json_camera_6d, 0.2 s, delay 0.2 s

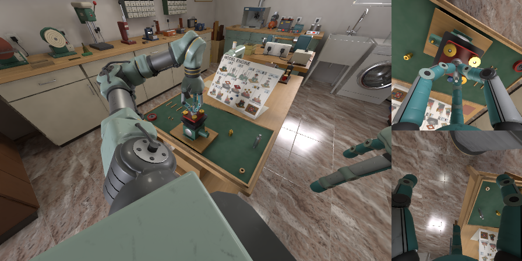R 309 102 243, 0 71 70, -52 -60 61, 142, tips 0 -82 147, 71 41 147, -71 41 147. L -11 -102 595, 0 71 70, -95 22 -22, 7, tips 0 10 146, 10 -6 146, -12 -6 147. Base. Head 59 45. Camera 536, 0 -71 -70
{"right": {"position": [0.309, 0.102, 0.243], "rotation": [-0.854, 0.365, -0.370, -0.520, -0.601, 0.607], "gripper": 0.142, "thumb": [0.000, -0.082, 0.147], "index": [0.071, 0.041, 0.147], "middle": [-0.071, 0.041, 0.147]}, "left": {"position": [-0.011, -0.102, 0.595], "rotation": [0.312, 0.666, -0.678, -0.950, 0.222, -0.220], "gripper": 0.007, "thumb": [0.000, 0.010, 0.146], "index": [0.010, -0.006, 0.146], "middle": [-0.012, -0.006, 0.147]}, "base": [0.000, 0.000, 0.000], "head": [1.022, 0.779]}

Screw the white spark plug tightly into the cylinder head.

{"right": {"position": [0.309, 0.102, 0.243], "rotation": [-0.854, 0.366, -0.370, -0.520, -0.601, 0.607], "gripper": 0.142, "thumb": [0.000, -0.082, 0.147], "index": [0.071, 0.041, 0.147], "middle": [-0.071, 0.041, 0.147]}, "left": {"position": [-0.011, -0.103, 0.597], "rotation": [-0.648, 0.541, -0.537, -0.762, -0.452, 0.464], "gripper": 0.000, "thumb": [0.000, 0.002, 0.142], "index": [-0.001, 0.000, 0.140], "middle": [0.001, -0.001, 0.141]}, "base": [0.000, 0.000, 0.000], "head": [1.021, 0.779]}
